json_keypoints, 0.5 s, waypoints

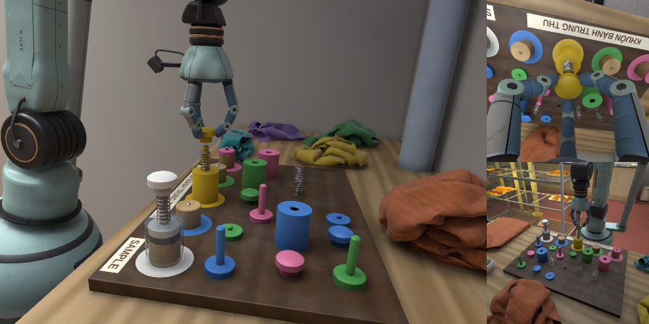R 313 -86 163, 0 0 -100, 50 87 0, 31, tips 0 -23 145, 21 13 145, -20 12 145. Base. Camera 368 -687 297, 3 95 -31, 100 -2 4
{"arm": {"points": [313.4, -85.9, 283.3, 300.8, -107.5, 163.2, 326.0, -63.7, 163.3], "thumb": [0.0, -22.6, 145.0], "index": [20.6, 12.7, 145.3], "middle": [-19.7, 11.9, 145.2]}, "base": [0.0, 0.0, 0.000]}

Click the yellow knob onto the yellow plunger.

{"arm": {"points": [313.1, -86.0, 265.7, 304.2, -101.3, 145.6, 322.1, -70.2, 145.7], "thumb": [0.0, 5.0, 128.9], "index": [-14.4, -7.7, 119.8], "middle": [14.4, -8.5, 119.2]}, "base": [-0.1, 0.0, 0.000]}
